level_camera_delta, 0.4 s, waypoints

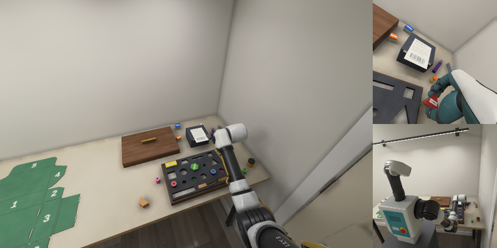R 178 608 547, 1 100 -1, -5 1 100, 22, tips 14 24 124, 24 57 126, 6 65 125, -10 42 56, -22 42 51. Base. Camera 706, 0 63 77, 100 0 0

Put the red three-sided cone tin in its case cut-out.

R470512459500471500485t502513497i498492497m500495498r500501499l500500500 B500500500
